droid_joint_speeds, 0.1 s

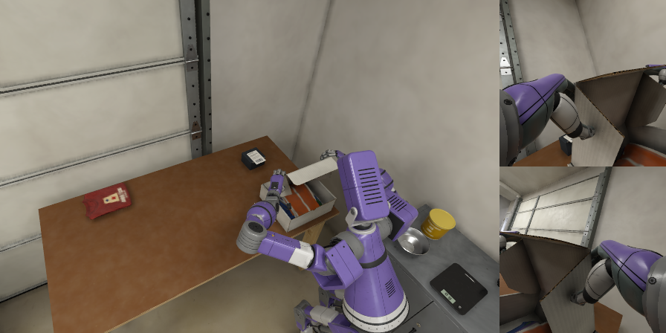R joints 27 55 20 112 114 -42 -27, 506 -283 282, 47 65 -59, 64 22 74, 55, tips 16 12 125, 21 82 126, 4 82 126, -12 83 122. L joints 143 48 -131 120 122 28 -6, 534 3 282, 33 -73 -60, -58 34 -74, 55, tips 15 -12 124, 21 -83 126, 4 -82 126, -13 -82 121. Torso joints 406. Base. Camera -147 821 1390, 54 -46 -70, -59 -80 8

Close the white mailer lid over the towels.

[0.00, 0.00, 0.00, 0.01, 0.00, 0.00, 0.01, 0.43, 0.000, 0.000, 0.000, 0.000, 0.000, 0.000, 0.000, 0.000, 0.000, 0.000, 0.000, 0.000, -0.03, 0.00, -0.03, 0.05, -0.03, 0.16, -0.09, 0.43, 0.000, 0.000, 0.000, 0.000, 0.000, 0.000, 0.000, 0.000, 0.000, 0.000, 0.000, 0.000, -0.001, 0.000, 0.000, 0.00]
